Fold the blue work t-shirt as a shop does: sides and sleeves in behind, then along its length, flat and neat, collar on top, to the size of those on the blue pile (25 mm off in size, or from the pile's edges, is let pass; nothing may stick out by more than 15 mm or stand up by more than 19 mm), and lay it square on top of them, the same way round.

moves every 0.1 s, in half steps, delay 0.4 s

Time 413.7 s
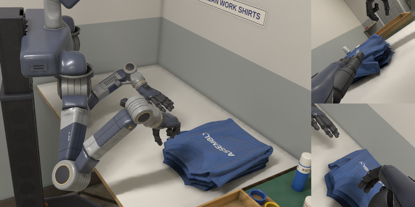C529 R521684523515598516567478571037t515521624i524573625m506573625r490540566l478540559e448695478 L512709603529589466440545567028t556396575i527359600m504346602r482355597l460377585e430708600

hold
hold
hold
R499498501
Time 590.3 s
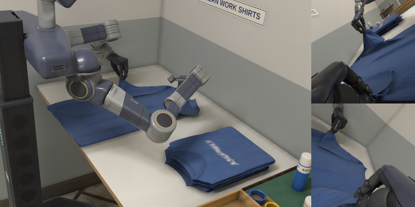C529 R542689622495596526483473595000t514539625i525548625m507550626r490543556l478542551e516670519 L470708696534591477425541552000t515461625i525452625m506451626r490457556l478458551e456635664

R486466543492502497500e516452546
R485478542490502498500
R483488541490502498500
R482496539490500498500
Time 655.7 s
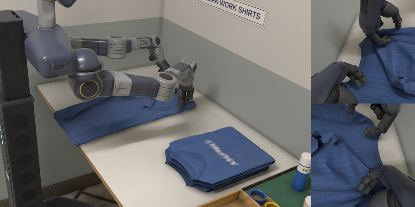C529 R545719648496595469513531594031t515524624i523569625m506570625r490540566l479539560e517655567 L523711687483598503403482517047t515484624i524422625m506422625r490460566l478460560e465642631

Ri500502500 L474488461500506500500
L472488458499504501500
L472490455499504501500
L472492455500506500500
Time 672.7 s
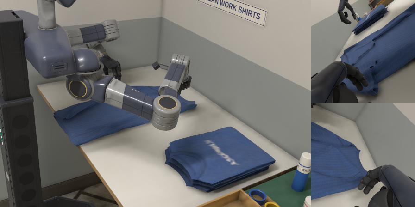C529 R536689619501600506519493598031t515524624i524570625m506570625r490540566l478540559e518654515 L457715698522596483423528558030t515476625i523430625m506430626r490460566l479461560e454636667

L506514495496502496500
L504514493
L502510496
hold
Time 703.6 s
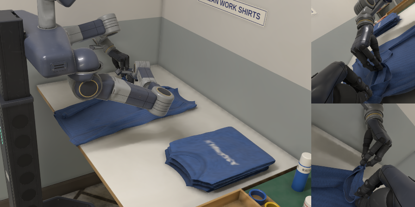C529 R482709676493596527477473593000t515539625i524548625m507550626r490543556l478541551e515669563 L470704699530593478425537555000t515454624i524454624m506451626r490457556l478458551e454629666

R516472496501498501500 L502484484501500501500
R517472495501496501500 L503484483
R520472492e506488495 L502484482503500503500
R520474492503498500500e507484496 L502484479
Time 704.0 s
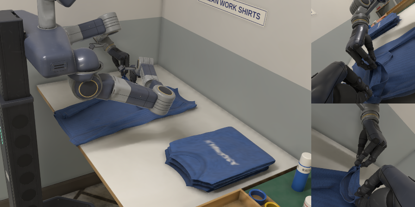C529 R485703675493596527475472593000t515539625i524548625m507550626r490543556l478541551e516667562 L470701697529593479424536555000t515454624i524454624m506451626r490457556l478458551e455627663

R523474492503498500500e504492493 L504484477503500503500
R523476492501496501500 L505486476
R524480491 L506486475501502501500i493517491
R524484491501496499500 L505488473501502504500
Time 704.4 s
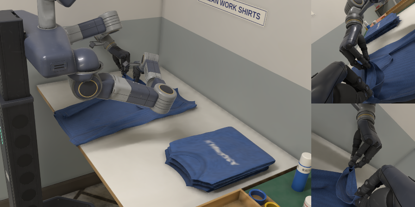C529 R489698675492596528474471592000t515539625i524548625m507550626r490543556l478541551e517665561 L471698693527594480424534555000t516452623i524453625m506450626r490457556l478458551e456624659

R526486489501496499500 L508490471503500506500t504468480e505482465
R529486487501496501500 L508490468505500506500e504480461
R530488485500494500500 L508490462505500506500e506482453
R532490484500494500500 L511490459505500509500e506484448
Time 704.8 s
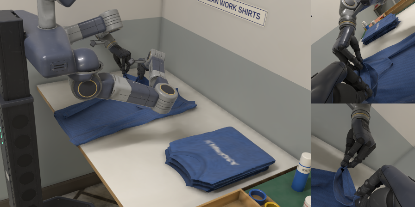C529 R495693673491595529472470591000t515539625i524548625m507550626r490543556l478541551e518664560 L472695688525595481424532556000t516451623i524453625m506451626r490457556l478458551e458621653

R533490483500494500500 L514492457505500509500e506488445
R533494483500494500500 L514492457507500507500e509502439
R529494481500494500500 L514494457507500507500e512516434
R525498480500494500500 L515498458505500509500e510524435
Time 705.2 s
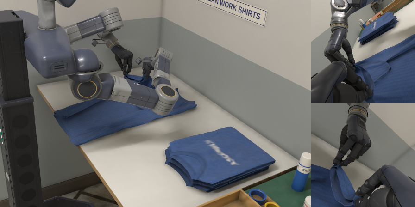C529 R501691671490595529468469590000t515539625i524548625m507550626r490543556l478541551e518664558 L474693681521597485422526557000t516451623i524453625m506451626r490457556l478458551e459617644

R523500481500494500500 L517502462504500507500e509528442
R519504482 L512504469504500504500e507532452
R510502490500498500500 L506502483503500503500
hold
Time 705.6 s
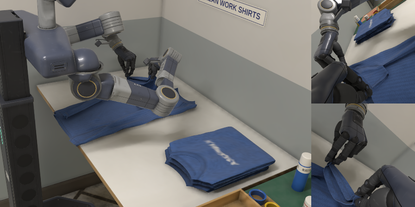C529 R509689667488595529464469588000t515539625i524548625m507550626r490543556l478541551e518664556 L478692672515598489421518558000t516451623i524453625m506451626r490457556l478458551e461617630

hold
hold
hold
hold
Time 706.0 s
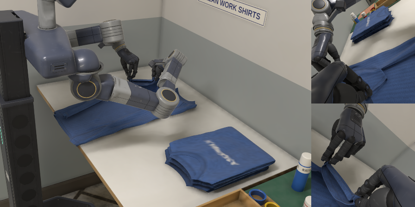C529 R512690664487595528462469587000t515539625i524548625m507550626r490543556l478541551e518665554 L480693667511599492420514559000t516451623i524453625m506451626r490457556l478458551e462622620

hold
hold
hold
hold
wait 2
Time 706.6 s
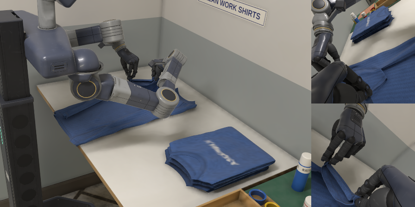C529 R512690665487595528462469587000t515539625i524548625m507550626r490543556l478541551e518665554 L480693667511599492420514559000t516450623i524453625m506451626r490457556l478458551e462622620

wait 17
R500500497 L499500496
R507506490500498500500 L505506485503500503500
R515514483500496500500 L512514472504500504500e501520463
R518518481500494500500 L517518465505500506500
R518520481500494500500 L517520468505500506500
R515522483499496499500 L515522472504500507500
R513522485500496497500 L514522474504500507500
R513522485501496499500 L512520475504500504500
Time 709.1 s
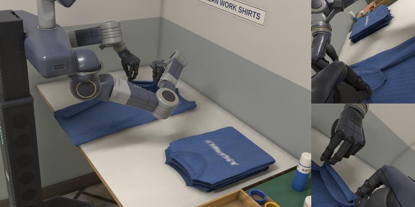C529 R514692663486595528460469586000t515539625i524548625m507550626r490543556l478541551e518666553 L482694664509599493420512559000t516450623i524453625m506451626r490457556l478458551e462623616

R512520486500496500500 L511520476504500504500
R510520488500496500500 L509522480505500506500
R509522489 L509522483505500506500
R507524490500498500500 L508522485504498504500
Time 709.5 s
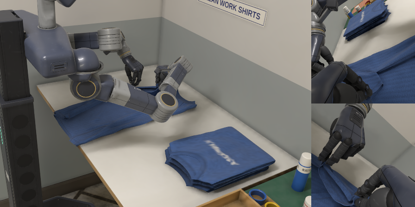C529 R518697659486595527457469585000t515539625i524548625m507550626r490543556l478541551e517669552 L486699658504600497420505559000t516450623i524453625m506451626r490457556l478458551e461627608

R506522492e500502500 L506520486504498504500
R506522492499498499500 L506520486504500504500
R506520492499498499500 L505520487504500504500
R503520492500498500500 L503518489504500504500
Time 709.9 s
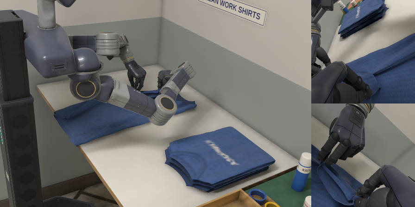C529 R520702657485595528455469584000t515539625i524548625m507550626r490543556l478541551e517672551 L488704654500600500420500559000t516450623i524453625m506451626r490457556l478458551e460630602

R503516494500498500500 L503516492
R502510496 L500510494501500501500
hold
hold
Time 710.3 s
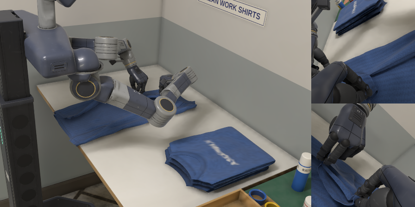C529 R522707655485595527454469583000t515539625i524548625m507550626r490543556l478541551e516673550 L490709651496600503419495559000t516450623i524453625m506451626r490457556l478458551e459633598

hold
hold
R499498501
R497498503 L496498501
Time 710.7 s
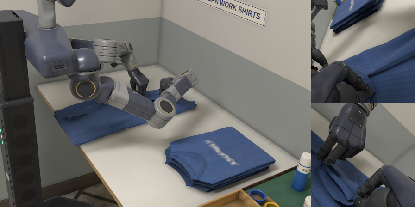C529 R523709654484595527453469583000t515539625i524548625m507550626r490543556l478541551e516674550 L491711650494600504419493559000t516450623i524453625m506451626r490457556l478458551e459634597

R497498503
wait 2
R499502499 L497502500
R499506496 L497504500499500499500
R499508493 L497508503497500497500
R499510493503500500500 L497508503497500497500
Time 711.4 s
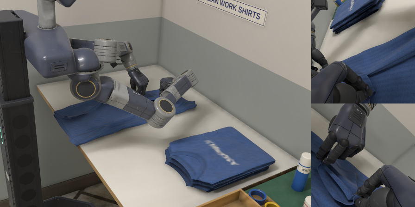C529 R523709654484595527453469583000t515539625i524548625m507550626r490543556l478541551e516674551 L490711650494600504419493559000t516450623i524453625m506451626r490457556l478458551e459634597

R500512492 L496510501497500497500
R500512492501500501500 L496510501496500496500
R500512492 L496512501
R500512492 L496512501499500496500
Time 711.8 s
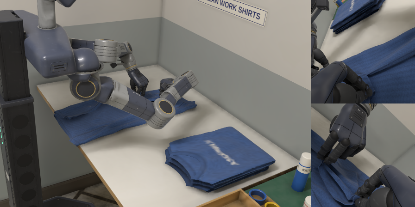C529 R523711654484595527453469583000t515539625i524548625m507550626r490543556l478541551e515675550 L490712650495600503419494559000t516450623i524453625m506451626r490457556l478458551e459635598

R500512492503500500500 L496512501497500494500
R500512492 L496510501
R500512492 L497510500497500497500
R502510493500500500500 L496510501497500497500
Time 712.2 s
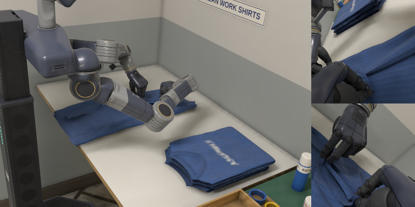C529 R523714652484595528453468582000t515539625i524548625m507550626r490543556l478541551e514677549 L490715650498600501419498559000t516450623i524453625m506451626r490457556l478458551e460636599

R500510494 L496508501497500497500
R499508496 L497506500
R499504496500500500500 L497504500499500499500
hold
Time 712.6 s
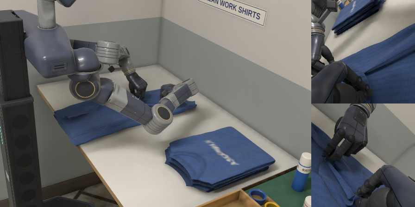C529 R524717650483594529453466582000t515539625i524548625m507550626r490543556l478541551e513680547 L490717650501600499419501559000t516450623i524453625m506451626r490457556l478458551e461638601

hold
L497498500
Rt505541477i493481490m497481488 Lt504470481i493517491
Rt503529485i496489494m498489492r500499502l500499501 Lt502482489i496508496m499511492r500501502l500501501
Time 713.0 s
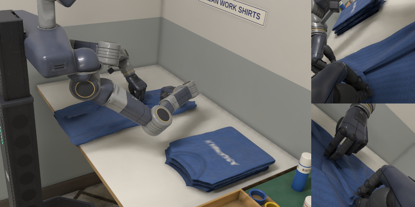C529 R524718649483594529453466582000t515539625i524548625m507550626r490543556l478541551e513681547 L490719651503600498420503559000t516450623i524453625m506451626r490457556l478458551e461639602

Rt501505496i500509501m500506498r500499504l501498505 Lt500506499i499492500m501493498r500501504l500501503
Rt500487499i500515500m499517500r500498508l501497506 Lt499521502i500480501m500484499r500503507l501502507
Rt499483500i499519500m498519500r500499505l501499507 Lt498527503i499481500m499481499r500502508
Rt499481501i499518499m499516501 Lt496533504m499480501
Rt499491501i500509500m500506500r500500502 Lt498515501m500491501l500500502
Rt500498500r500500502 Lt499503500m500498501l500500502
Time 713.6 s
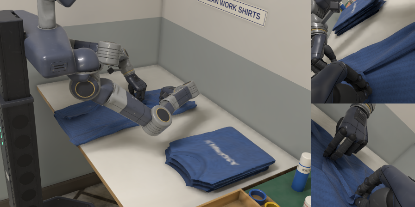C529 R524718649483594529453466582000t516540624i524553626m508554625r490541559l478540553e513681547 L490719650503600498419503559000t517449620i525447625m507448624r490458559l478459553e461639602

Ri500499500m500499500r500500502l500500501 Lt500497500
R499498499m500499500r500500502 Lm500502500
R500498494499500499500i500499500 L500498500
R502498493496500498500 L501498499
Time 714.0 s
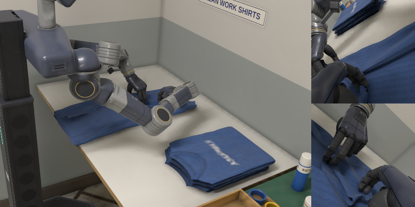C529 R524718649483594529453466582033t515523624i524571625m506571625r490541563l479539559e513681547 L490719650503600498419503559036t515480624i524430626m506428625r490460565l479461559e461639602

R500500494494500497500 L501498499
R499500496 L501498499
R500498494497500497500 L501498499
R500498494496500498500 L500498497
R502498496496500498500 L500498497
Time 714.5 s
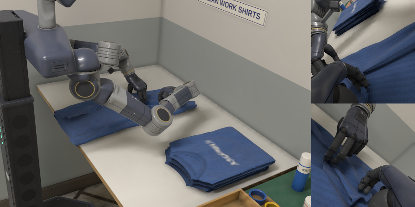C529 R525718648484595528453467582031t515524624i524570625m506570625r490540566l479539560e513680546 L490719650503600498419503559031t515477624i524430626m506430626r490460566l479461560e461639602

R502500496497500497500e507488499
R500498494497500497500e509488497 L501498499
R502488493496502498500e507490499 L500488500499498499500
R502478493494502497500 L497476500
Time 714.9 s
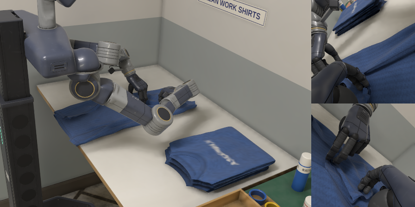C529 R525718647485596525453471583031t515524624i524570625m506570625r490540566l479539560e514679546 L491719650503600498419503559031t515477624i524430626m506430626r490460566l479461560e461639602

R500470494494502497500 L494470500499498499500
R500470494494504497500 L496468501499496496500
R503468492494506497500 L496466504499494496500e498476504
R503468489494508497500 L496466504497494497500
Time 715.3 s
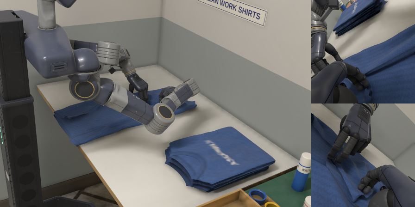C529 R526718646487596523453474584031t515524624i524570625m506570625r490540566l479539560e515677545 L492718650503600497419504559031t515477624i524430626m506430626r490460566l479461560e461638601

R505468485496512498500 L494466505499494499500
R506468483497514500500 L491466508499492499500
R505468479497516500500 L491464511499490499500
R504468477496518498500 L488464517500490500500
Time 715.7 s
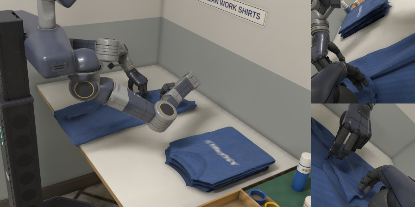C529 R527712644490598519455478586031t515524624i524570625m506570625r490540566l479539560e517673543 L491711650505600497418506556031t515477624i524430626m506430626r490460566l479461560e460634601

R504466475496518498500e507478466 L487466521500490500500e501496504
R504466472497518500500 L486466526499490499500e505508509
R502468468497518500500 L485466531499490499500
R502472465496518498500 L481468535500490500500
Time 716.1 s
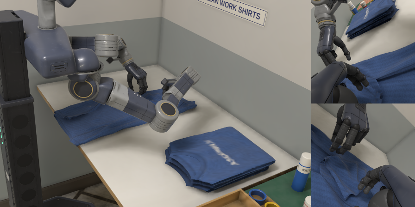C529 R529705640492598517464481591031t515524624i524570625m506570625r490540566l479539560e518671538 L490703652507600496414508551031t515477624i524430626m506430626r490460566l479461560e459630600

R501472463496518498500 L479472536500490500500
R500472462497518500500 L479472542500490497500
R501476460497516500500 L477474543499490499500
R501478460496516498500 L477478543500490500500e507490540
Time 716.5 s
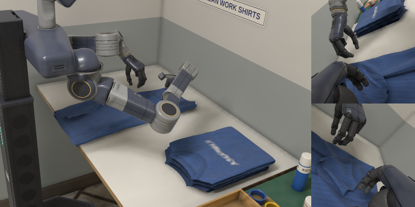C529 R530698634495599516477483596031t515524624i524570625m506570625r490540566l479539560e519667530 L488696657508600496411508544031t515477624i524430626m506430626r490460566l479461560e460629602

R500480462496516498500 L479482545500492500500e507488540
R500484462497514500500 L479482545499492499500e507490543
R498486463497512500500e491486467 L479486542499492499500e503482541
R500486465497512500500e491486467 L479488539501492499500e500484538
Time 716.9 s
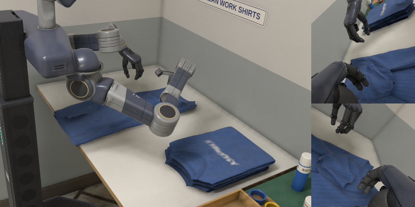C529 R531692625498599514490486598031t515524624i524570625m506570625r490540566l479539560e518664521 L483690666509600496408509537031t515477624i524430626m506430626r490460566l479461560e461627608

R500488467497512500500 L479490536501494499500e502492534
R498492472497510500500 L483492532500496500500
R499496484 L490496518
L494500505500498500500
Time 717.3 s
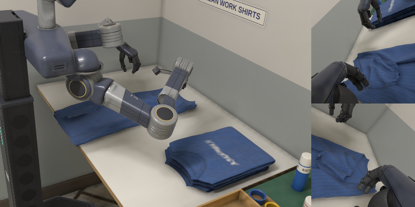C529 R532689617500599512501488599031t515524624i524570625m506570625r490540566l479539560e516661513 L479686675509599496406510531031t515477624i524430626m506430626r490460566l479461560e462624617

R497498500
hold
hold
hold
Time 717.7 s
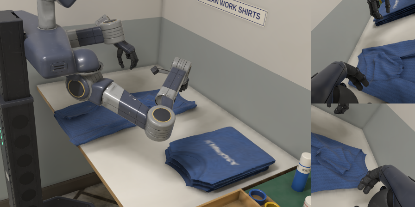C529 R532687611501599510508490599031t515524624i524570625m506570625r490540566l479539560e514660508 L476685681510599497405510528031t515477624i524430626m506430626r490460566l479461560e463623623

R503502509 L508502500
R507504519497502500500 L521504502500500503500
R511506526496504501500 L527506502501498504500
R512506527494504500500 L530508502503498506500
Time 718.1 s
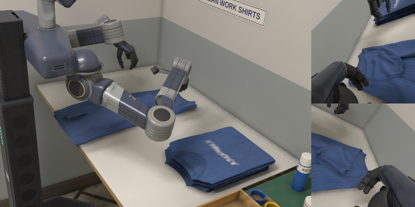C529 R532687611500599510507490599031t515524624i524570625m506570625r490540566l479539560e514660508 L476685681510599497404510528031t515477624i524430626m506430626r490460566l479461560e463623623

R510508529494504500500 L531510501503498506500
R510510531494506500500 L532510502503498506500
R512512533494506500500 L535512502501498504500e502506496
R513512534494506500500 L538516503501498507500
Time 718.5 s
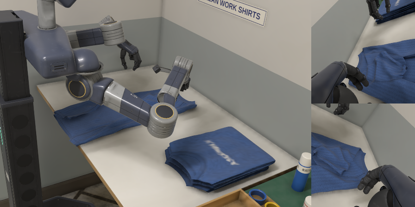C529 R535688615500600508509492599031t515524624i524570625m506570625r490540566l479539560e516659511 L481686682507600498404508527031t515477624i524430626m506430626r490460566l479461560e463624621

R513514534494506500500 L538518503501498507500
R513516534494506500500e511490541 L540520501503498506500
R512518536493506501500e511488547 L540520501503498506500
R510518537493506501500e508494547 L540520501503498506500
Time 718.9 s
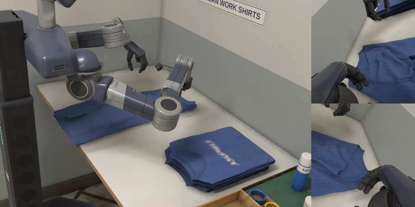C529 R538691622500600503513497599031t515524624i524570625m506570625r490540566l479539560e519657519 L489689683502600499403503526031t515477624i524430626m506430626r490460566l479461560e463626620

R509520536494506500500e507496548 L538522503504498507500
R509522533494506500500 L538524503503498509500
R509522533493506501500 L538526503501496507500
R506524533493506501500 L537526501503496506500
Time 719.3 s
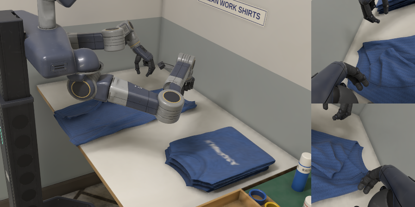C529 R541695629499600498517502598031t515524624i524570625m506570625r490540566l479539560e522655528 L498694683496600500403497524031t515477624i524430626m506430626r490460566l479461560e464630619

R505524531492506500500 L535526502504498507500
R505524531492504500500 L535526502503498509500
R503526533490502501500 L535528502503498509500
R503528533490500501500 L537528501504498510500e503518527
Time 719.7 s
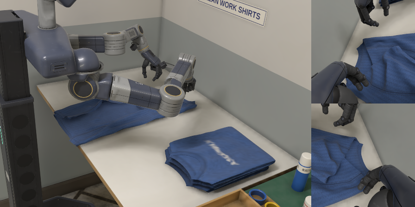C529 R543700637497600493522508597031t515524624i524570625m506570625r490540566l479539560e523654538 L507699684490600501403490522031t515477624i524430626m506430626r490460566l479461560e465634620

R501528530491500503500 L534530501504498510500
R499530525491500503500 L531528501503498509500
R499530520490500501500 L523530501503498509500
R498528516490500501500 L516530499503500509500
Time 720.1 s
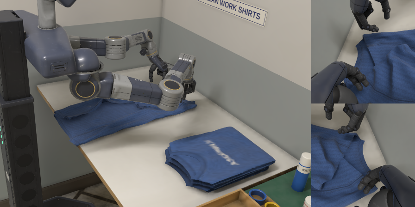C529 R544706644496599486524515596031t515524624i524570625m506570625r490540566l479539560e522654549 L515706684483598503404482521031t515477624i524430626m506430626r490460566l479461560e465640623

R498526510493500501500 L508528500503500509500
R498524504493500501500 L504526499503500509500
R497522500493500501500 L501526499501500510500
R497520500493500501500 L500522497503500509500
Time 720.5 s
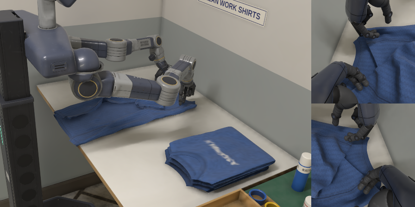C529 R545713649494597478524523595031t515524624i524570625m506570625r490540566l479539560e520655560 L521712685475597505405474519031t515477624i524430626m506430626r490460566l479461560e465644628

R497512500 L497512500
L497502500501500501500
hold
hold
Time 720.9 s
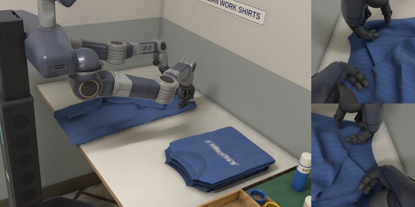C529 R545719649493596473523528593031t515524624i524570625m506570625r490540566l479539560e517657565 L522718685468594506407467519031t515477624i524430626m506430626r490460566l479461560e465649633

L496502504i499499500
L494502508
L494502511i499498500
Ri500501501 L495502513m501499500
